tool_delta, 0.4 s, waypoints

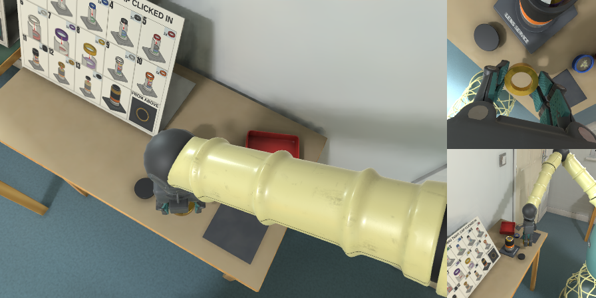R -38 661 175, 0 100 0, 100 0 6, 55. Camera 1460, 7 91 41, 100 -8 0

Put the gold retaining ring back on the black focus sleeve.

R521498459500500404490
